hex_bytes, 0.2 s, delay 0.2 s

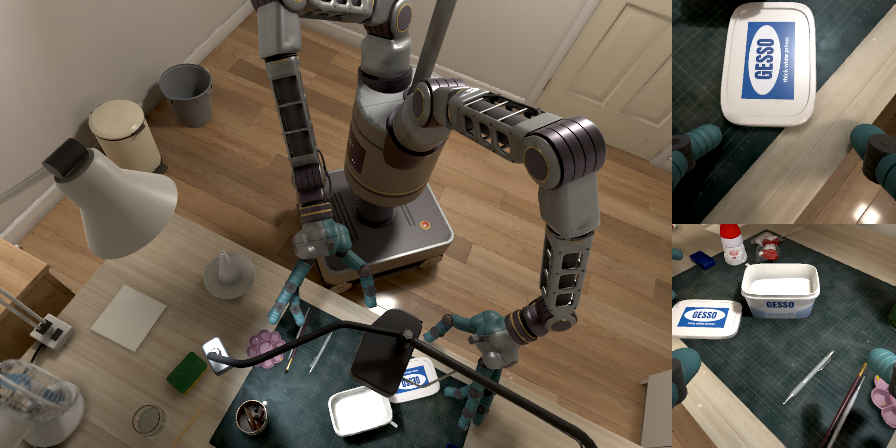R 90 1111 390, 24 50 -83, -96 0 -27, 165, tips 0 -98 232, 37 164 207, 0 96 235, -37 161 210. L 408 1248 281, -59 79 -19, -25 4 97, 127, tips 0 81 232, 37 -164 206, 0 -75 235, -37 -164 207. Camera 2017, 7 86 50, 100 -8 0

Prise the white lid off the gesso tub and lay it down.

7FF8037FF7FF8008012E88008008008008008008008008008008008007B57F27BD7FF800801605800800800800800800800800800800800800
